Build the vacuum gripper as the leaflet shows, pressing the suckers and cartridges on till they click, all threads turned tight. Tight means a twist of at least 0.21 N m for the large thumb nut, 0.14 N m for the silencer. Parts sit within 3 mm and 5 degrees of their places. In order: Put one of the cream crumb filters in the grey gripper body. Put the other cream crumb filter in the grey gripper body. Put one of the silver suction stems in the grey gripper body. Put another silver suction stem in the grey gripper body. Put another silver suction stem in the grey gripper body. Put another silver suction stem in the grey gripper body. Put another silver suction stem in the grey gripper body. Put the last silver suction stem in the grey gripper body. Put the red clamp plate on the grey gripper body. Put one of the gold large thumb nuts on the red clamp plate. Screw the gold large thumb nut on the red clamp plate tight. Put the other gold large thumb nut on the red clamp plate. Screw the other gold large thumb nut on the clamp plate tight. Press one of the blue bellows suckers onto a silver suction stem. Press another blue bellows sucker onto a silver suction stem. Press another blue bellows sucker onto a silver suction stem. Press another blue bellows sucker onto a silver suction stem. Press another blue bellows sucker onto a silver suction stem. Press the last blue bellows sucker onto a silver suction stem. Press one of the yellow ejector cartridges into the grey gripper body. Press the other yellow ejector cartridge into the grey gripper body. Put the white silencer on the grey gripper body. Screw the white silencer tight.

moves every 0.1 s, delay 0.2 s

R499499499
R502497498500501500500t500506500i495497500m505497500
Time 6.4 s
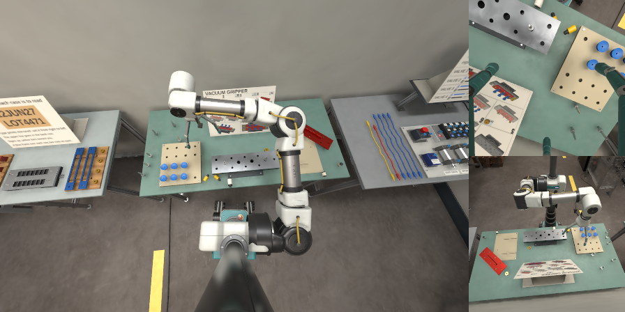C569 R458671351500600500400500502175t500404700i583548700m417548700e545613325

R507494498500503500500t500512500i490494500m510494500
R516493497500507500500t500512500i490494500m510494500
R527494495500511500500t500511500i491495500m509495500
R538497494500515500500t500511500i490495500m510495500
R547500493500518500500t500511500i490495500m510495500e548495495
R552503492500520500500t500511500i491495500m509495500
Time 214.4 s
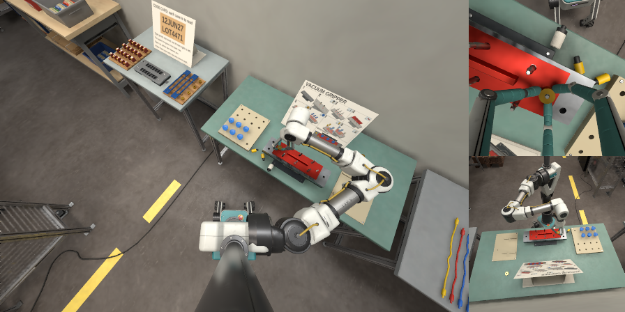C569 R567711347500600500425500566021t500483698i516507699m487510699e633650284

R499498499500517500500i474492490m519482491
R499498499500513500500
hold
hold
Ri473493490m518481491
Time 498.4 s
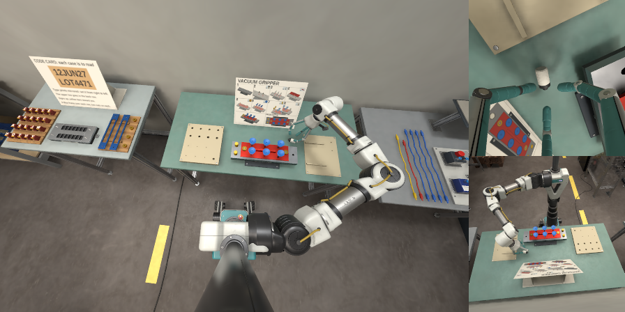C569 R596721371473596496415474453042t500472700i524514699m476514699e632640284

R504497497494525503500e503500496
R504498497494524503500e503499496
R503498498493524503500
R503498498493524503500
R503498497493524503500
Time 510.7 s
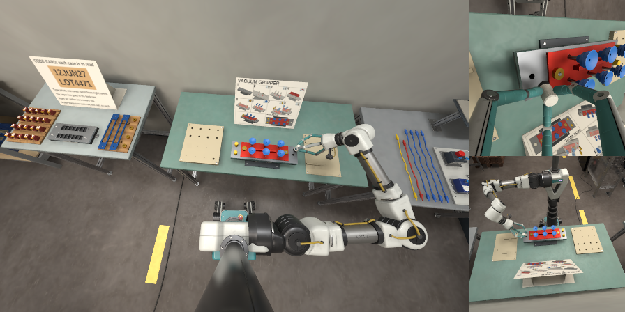C569 R591701342448583517438449559021t500485698i516510699m484510699e645652240

R496505491511482494500
R497508493509486495500
R497510495507489496500
R498508496
hold
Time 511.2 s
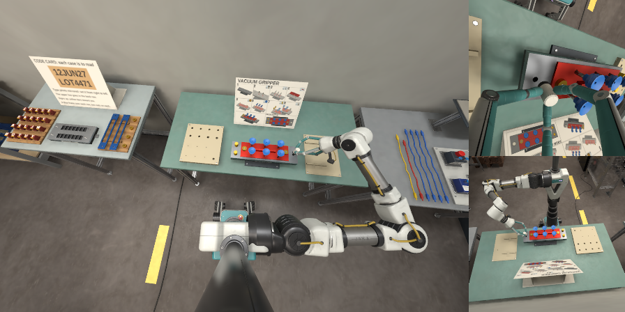C569 R590704339450585517422447533021t500485698i516510699m484510699e645653237

hold
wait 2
R499498499501500498500
R498499499502500496500
R497499499503500493500
R497499499503500492500
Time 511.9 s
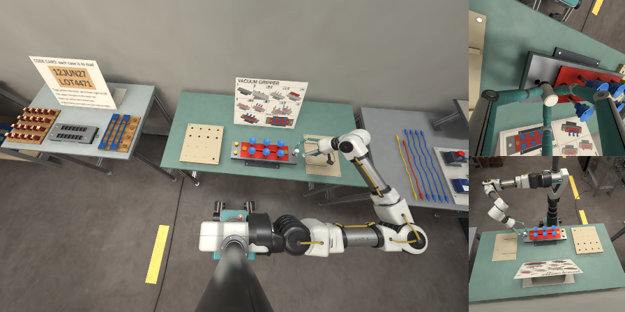C569 R590706338451585517420448528021t500485698i516510699m484510699e645653236

R497499499503500492500
R497499499503500493500
hold
hold
hold
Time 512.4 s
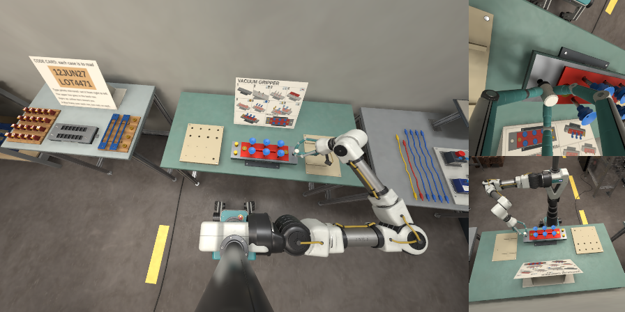C569 R590706338459589521415455526021t500485698i516510699m484510699e645653236

hold
R499502499501500500500
R499506499
R499509499
R499508499
R499508499
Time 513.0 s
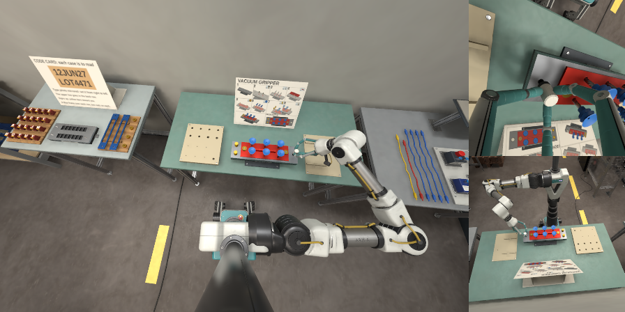C569 R590707338461589522414456526021t500485698i516510699m484510699e645653235

R499507499
hold
hold
hold
Rt500502500i487497496m513496496
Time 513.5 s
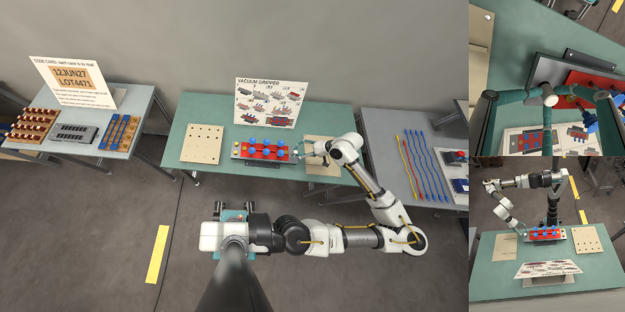C569 R590711339461589522414456526021t500486698i516510699m484510699e645654235

Rt500501500i495499499m504499499
Rt500499500i501500500m499500500
Rt500498500i501501500m499501500
Rt500497500i501501500m499501500
Rt500497500i501501500m498501500
Rt500493500i505503500m495502500
Rt500492500
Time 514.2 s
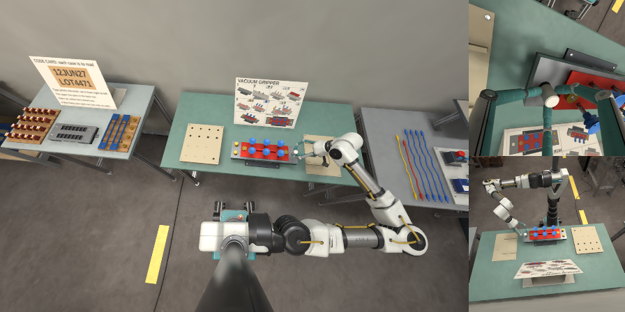C569 R590711339461589522414456526026t500483699i518511699m482511699e645654235

Rt500493501i503501500
Ri501500500
R499498499
R500494499500500499500
R500489499499499497500
R497487500496498491500
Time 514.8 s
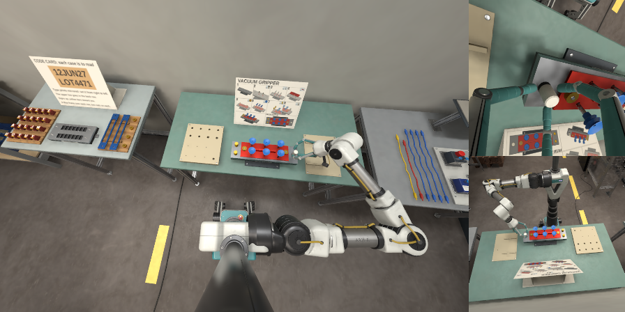C569 R590711339461589522414456526039t500474699i522513699m478513699e645654235

R494487501493497486500
R491488503491496481500
R491490503490495478500
R491491503489495478500
R491492503490495479500
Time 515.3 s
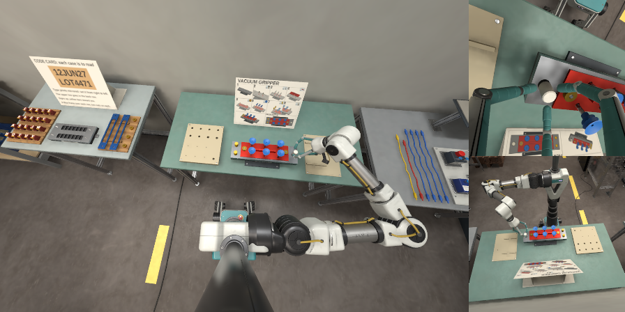C569 R590708339472595516409468525039t500474699i522513699m478513699e645651243

R493495502491496483500
R494497501493497487500
hold
hold
hold
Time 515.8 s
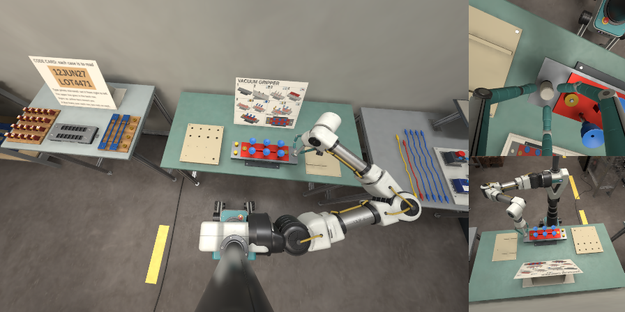C569 R589706339497600501402497522039t500474699i522513699m478513699e642645262

hold
R499505499
R499510500500496500500
R499510499500477500500e502501498
R499506499500455500500e501500498
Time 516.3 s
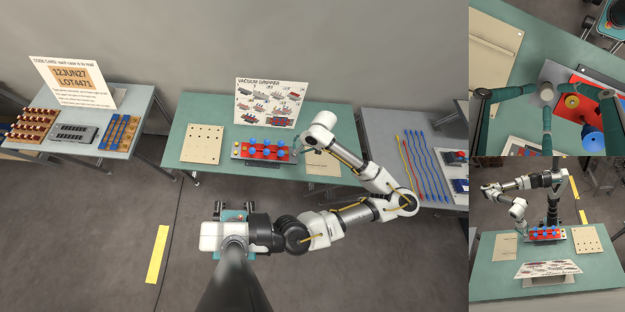C569 R589707339500600500402500521039t500474699i522513699m478513699e641644264

R498501499500437500500e502499498
R498499499500429500500
R499499499500427500500
R499499499500426500500
R499499499500426501500
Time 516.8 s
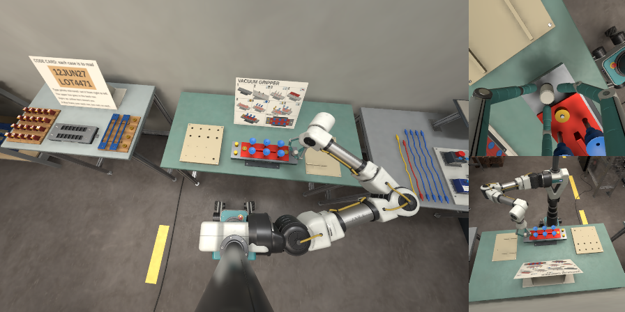C569 R589709339500600499411500454039t500474699i522513699m478513699e641644264

R499498499500426501500e502500498
R499498499500426500500
R499498499501426500500
R498499499501426500500
R499499499500430500500
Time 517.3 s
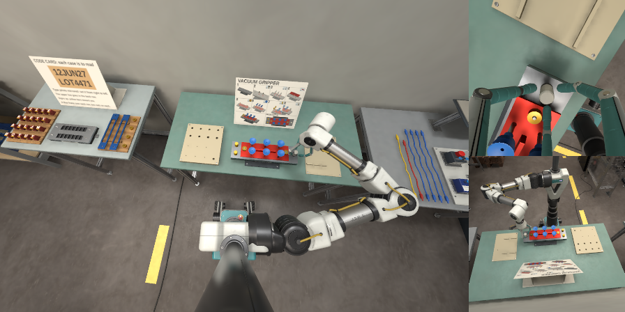C569 R589709339500600499493499400039t500474699i522513699m478513699e641645264

R499499499500449500500
R499499499500471500500
hold
Rt500503500i498499500m502499500
Rt500508500i494496500m507496500
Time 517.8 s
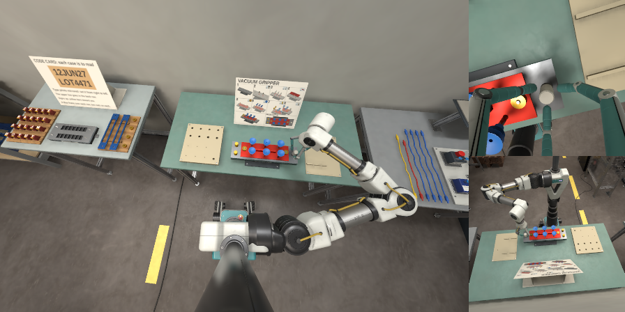C569 R589709339500600500563500422039t500474699i522513699m478513699e641646264

Rt500501500i499499500m501499500
Rt500506498i492495498m508495498
Rt500502500i499499500m501499500
Rt500504501i497498501m503498501
Rt500498501i498499501m498501501
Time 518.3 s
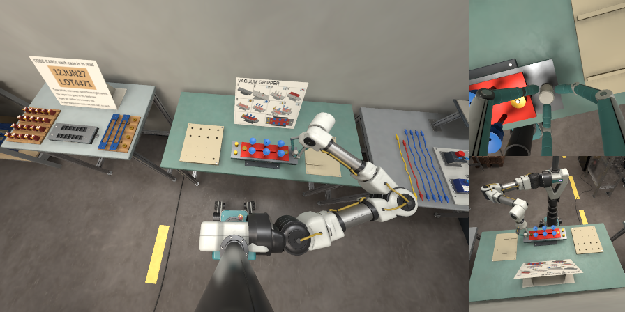C569 R589709339500600500564500423026t500480698i517510698m484510698e641646264

Rt500501500i500500501m500500501
Rt500509497i490494496m510494496
Rt500516495i483490493m519489493
R499498499500504500500t500513496i486492494m515491494
R499498499500522500500t500514496i485491494m516490494e501498498
R499498499500543500500i484491494m516490494
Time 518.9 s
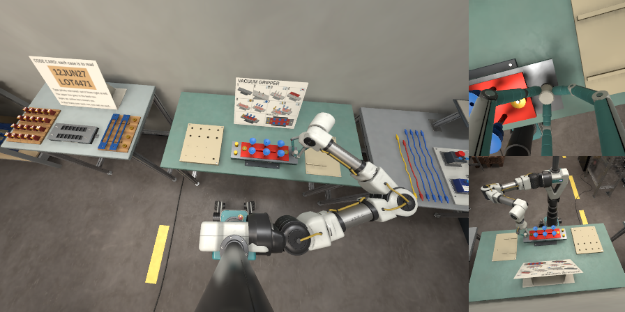C569 R589709339500600500564500423020t500483699i514508699m485509699e641646264

R499498499500559500500
R499498499500566500500t500514495i483491493m517488493
R499498499500569499500i482491493
R499498499500570499500e501498499
R498498499500570499500m517487493
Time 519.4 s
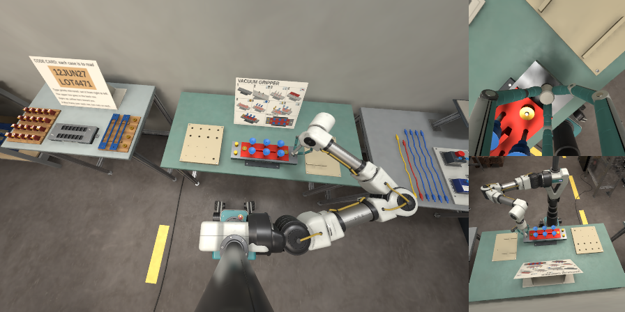C569 R589710339500600500505500400020t500484699i514508699m486509699e641646264

R498498499500570500500t500516495i480489492m519486492
R499498499500570500500i479489492
R499498499500570500500m520485491
R499498499500570499500
R498498499500570499500
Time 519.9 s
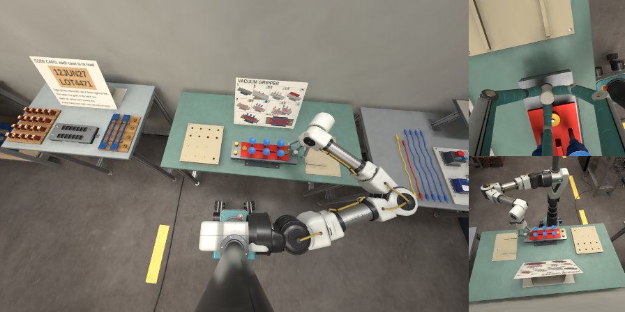C569 R589710339500600500420500440019t500484699i514508699m486510699e641646265

R498498499500571500500
R499498499500571500500t500517494i478489491m520484491
R499498499500571500500
R499498499500570500500t500518493i476489490m521484490
R499498499500570499500
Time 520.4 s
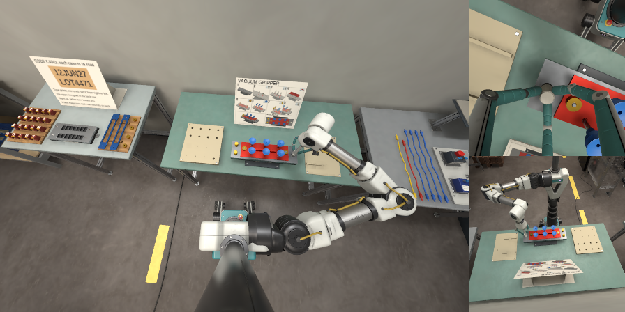C569 R589710339500600500406500533019t500484699i514508699m486509699e641647265

R499498499500570499500
R499498499500570499500t500518494m521483490
R499498499500570500500
R499498499501570500500
R499498499500570500500
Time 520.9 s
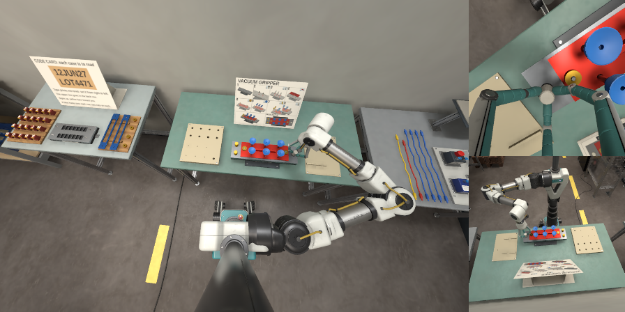C569 R589710339500600499474501597019t500484698i514508699m486509699e641647265

R499498499500570500500
R499498499500571500500
R499498499500571500500
R499498499500571499500
R499498499500570500500
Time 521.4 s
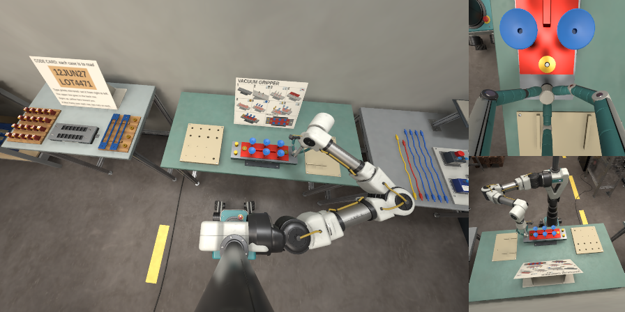C569 R589710339500600500566500575019t500484698i514508699m486509699e641648265

R499498499500570500500
R500498499500570500500
R499498499500567500500
R499498498500549499500
hold
